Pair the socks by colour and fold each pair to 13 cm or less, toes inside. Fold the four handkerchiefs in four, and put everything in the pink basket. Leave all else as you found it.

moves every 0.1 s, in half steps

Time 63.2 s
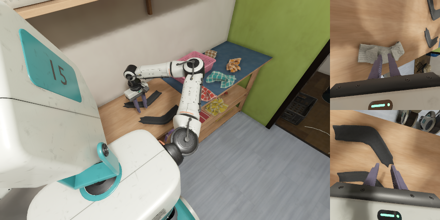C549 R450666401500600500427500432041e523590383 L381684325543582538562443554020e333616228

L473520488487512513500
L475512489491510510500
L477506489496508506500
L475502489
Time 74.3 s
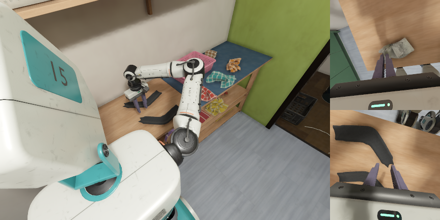C549 R450666401500600500427500432041e523591383 L375671322482598489583521552005e340598269

L531500524485484521500
L531504524485484519500
L533506522487486517500
L531506522487486517500e564488570
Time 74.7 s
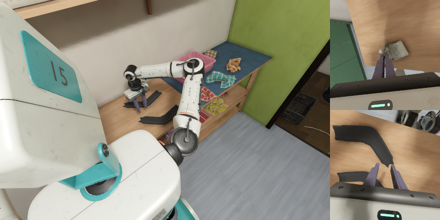C549 R450666401500600500427500432041e523591383 L383672327470592475572539557005e352597287

L529506522487486519500e573480566
L527508523487486517500e573484558
L523512523489488513500e567496550
L519518523489488511500e560510541
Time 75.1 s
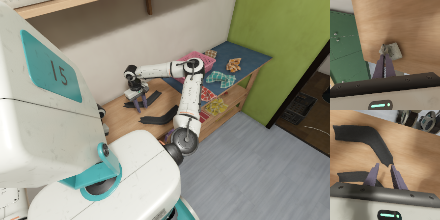C549 R450667401500600500427500432041e523591383 L388674332462585462560553560005e368594300

L517524523489488509500e558524539
L517528523489488511500e556538535
L515528523489490511500e556544531
L507518514494494508500e537526518
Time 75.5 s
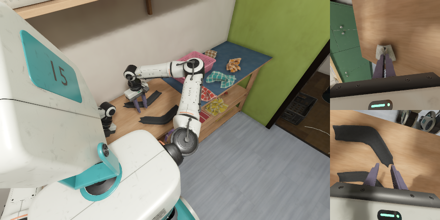C549 R450667401500600500427500432041e523591383 L391680337460578452550563559005e381602308

hold
L500500500
hold
hold
hold
